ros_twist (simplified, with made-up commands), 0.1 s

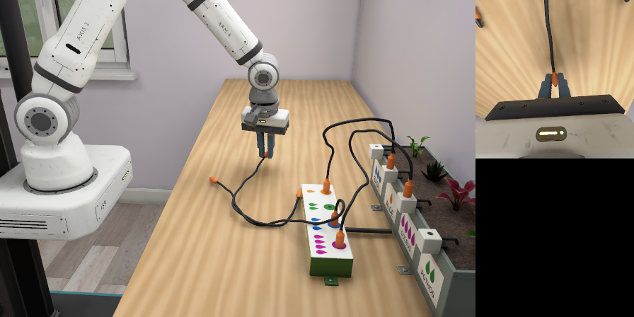R 543 149 49, 5 18 -98, -97 26 0, 12. Base. Camera 544 -823 464, -7 91 -41, 100 8 0

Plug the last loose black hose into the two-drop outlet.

twist: {linear: {x: -0.087, y: 0.193, z: 0.052}, angular: {x: -0.21, y: 0.04, z: 0.30}}
gripper: {position: 0.000}
cmd_vel: {linear: {x: 0.000, y: 0.000}, angular: {z: 0.00}}
